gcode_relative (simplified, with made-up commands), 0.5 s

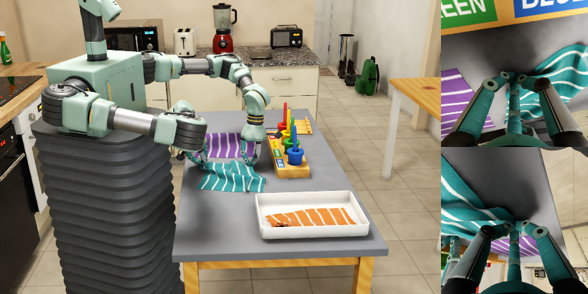R 274 209 16, 11 38 -92, -78 61 15, 0, tips 0 -4 146, 3 5 147, -7 4 146. L 451 257 17, -3 -17 -99, 71 -70 9, 0, tips 0 5 146, 5 -3 148, -5 -3 148. Base. Camera 907 -1141 739, -35 84 -41, 93 37 -3

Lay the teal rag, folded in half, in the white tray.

T1 G91 G1 X0.0 Y0.0 Z0.0 A0.0 B0.0 C0.0 S47.9
T2 G91 G1 X7.4 Y17.1 Z0.5 A0.0 B0.0 C0.0 S54.9
